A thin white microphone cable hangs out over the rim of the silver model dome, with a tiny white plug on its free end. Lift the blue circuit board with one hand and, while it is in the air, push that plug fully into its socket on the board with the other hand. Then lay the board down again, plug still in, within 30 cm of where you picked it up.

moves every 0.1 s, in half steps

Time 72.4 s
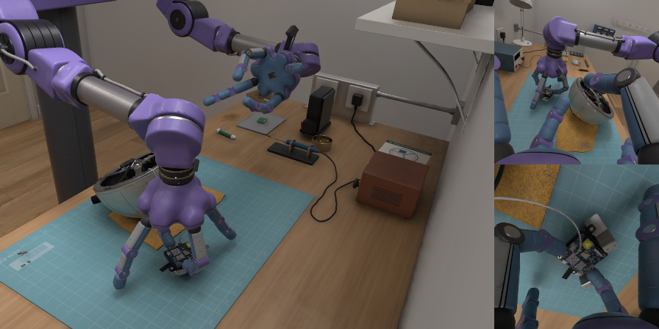C530 R475638397500600500560500420049t500467664i623500675m501535667r384500677 L503576469441506419456414527037t500528679i643500660m500472679r356500660

R500522502500500500500
R500516502
hold
R500502500
hold
hold
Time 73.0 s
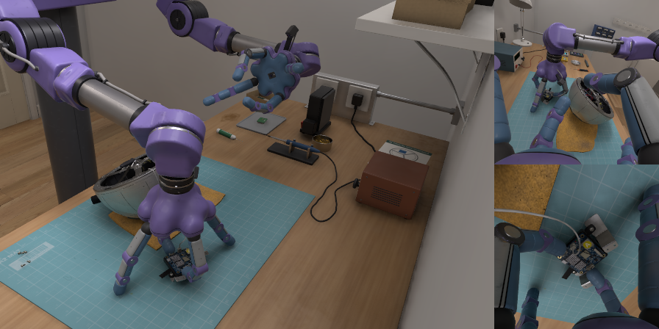C530 R475641397500600500560500420049t500467664i623500675m501535667r384500677 L503576469441505419456414527037t500528679i643500660m500472679r356500660

R500502500
R500504500t500506496i506500496m500489495r501500500
R500506500t500505497m500492496
Rt500504498m500494497
R500506500t500503498m500495497
R500508502t500502499i506500496m500497498
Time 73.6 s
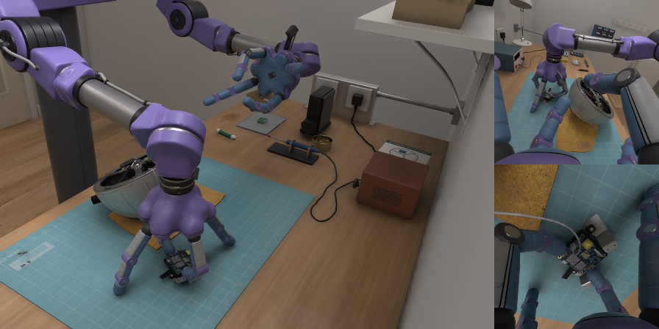C530 R476642397500600499560500420049t500467664i624500674m501535667r383499676 L503576469441505419456414527037t500528679i643500660m500472679r356500660

Rt500501500i502500499m500499500r501500500
Rt500499502i500501500m500501502r501500500
Rt500498503m500502503r501500500
Ri498500501r501500501
R498506500i502500499
R498504500i504500498r498500499
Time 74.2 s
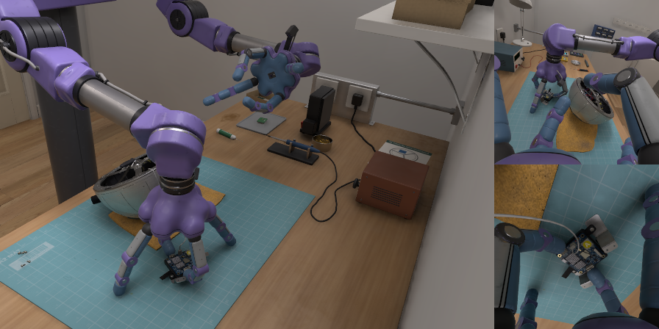C530 R476642397500600499560499420053t500465667i624500674m501537670r382499675 L503576469441505419456414527037t500528679i643500660m500472679r356500660

R498490500r496501498
R498472498i502500499r495501498
R503458480496502496500t500499501i507500495m500499499r490500495
R512452461492504492500t500498501i508500495m500500499r486500492
R515448447487504489500t500498501i509500493r485500490
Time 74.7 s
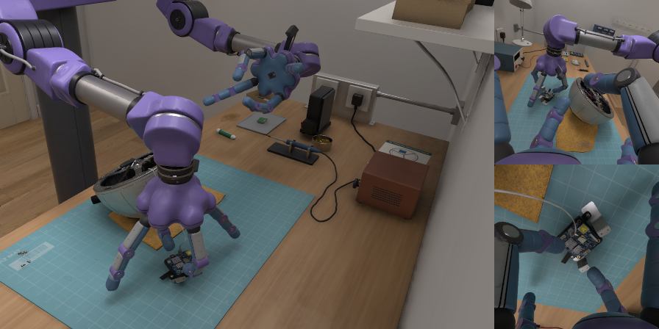C530 R477634393503600496559495419053t500464668i632500669m501537669r371500670 L503576469441505420456414527037t500528679i643500660m500472679r356500660

R517444439485504487500t500498501i509500493r486500490
R517448441485504487500m499501500r489500492
R517456453485502489500r493500494
R517478481491498490500i505500496r497500497
R518496505497494490500i505500496r499500499
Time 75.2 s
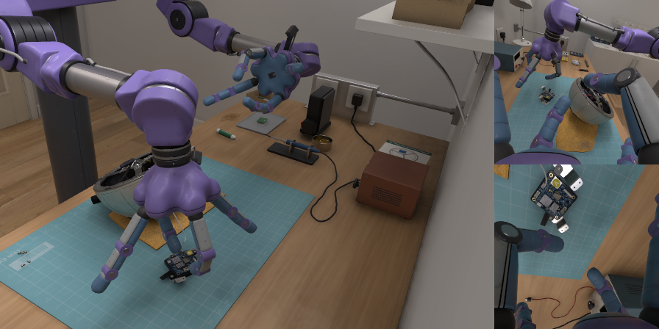C530 R482622380513598485556480420056t500462669i638500664m500538669r358500661 L503576469441505419456414527037t500528679i643500660m500472679r356500660

R517504513498494492500i505500496r495500496
R515502509498496492500i505500496r495500496
Ri505500496
hold
hold
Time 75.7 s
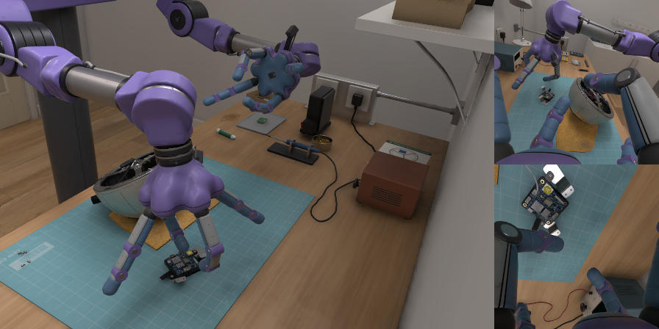C530 R485623382519597485558476422056t500462669i645500659m500538669r355500659 L503576469441505419456414527037t500528679i643500660m500472679r356500660

R500500502
hold
Rr498500498
hold
hold
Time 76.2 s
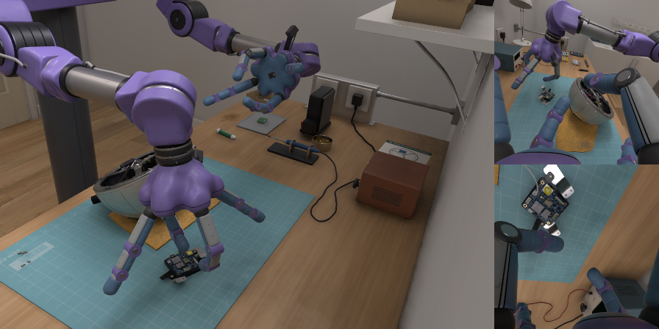C530 R485623382519597485558476422056t500462669i646500658m500538669r356500659 L503576469441505419456414527037t500528679i643500660m500472679r356500660

hold
hold
hold
hold
hold
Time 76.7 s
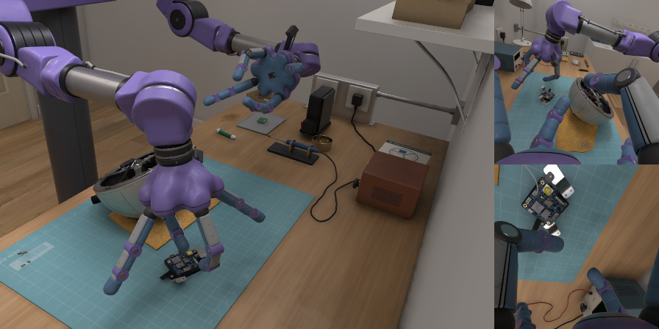C530 R485623382519597485558476422056t500462669i646500658m500538669r356500659 L503576469441505419456414527037t500528679i643500660m500472679r356500660

done
